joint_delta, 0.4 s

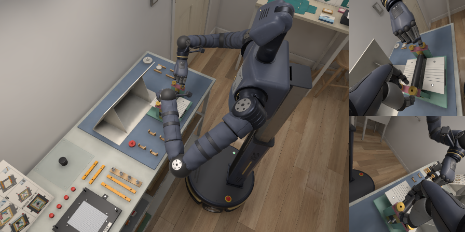R joints 34 43 -39 118 86 -85 -46, 389 -125 178, 0 1 -100, -18 98 0, 20, tips 15 23 124, 15 72 126, 6 43 74, -10 40 66, -22 40 59. L joints 49 40 -61 120 61 -67 3, 434 50 174, 0 0 -100, -42 91 0, 17, tips 15 -24 125, 15 -69 126, 6 -43 74, -10 -40 66, -22 -39 60. Torso joints 827. Base. Camera 234 812 1194, 12 -56 -82, -97 -25 4

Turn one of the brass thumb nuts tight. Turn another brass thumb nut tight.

R494500496494496504492499t500500500i500500500m500500500r500500500l500500500 L497500499498497503498501t500499500i500500500m500500500r500500500l500500500 B500500500
